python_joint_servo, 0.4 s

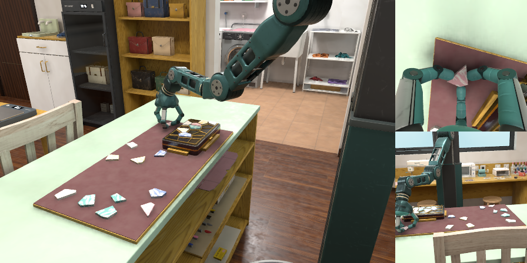R joints 25 38 57 9 -56 166, 602 -227 10, 0 0 -100, -97 23 0, 28, tips 0 -24 136, 18 10 136, -19 11 136. Torso joints 648. Base. Camera -40 799 506, 40 -83 -40, -90 -44 0
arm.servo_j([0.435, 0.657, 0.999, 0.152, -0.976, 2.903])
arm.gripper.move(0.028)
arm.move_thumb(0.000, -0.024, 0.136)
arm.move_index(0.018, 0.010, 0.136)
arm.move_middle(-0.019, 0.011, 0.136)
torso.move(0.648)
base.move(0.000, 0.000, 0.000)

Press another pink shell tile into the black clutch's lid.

arm.servo_j([0.430, 0.597, 1.227, 0.181, -1.150, 2.865])
arm.gripper.move(0.013)
arm.move_thumb(0.000, -0.021, 0.134)
arm.move_index(0.015, 0.009, 0.135)
arm.move_middle(-0.016, 0.009, 0.134)
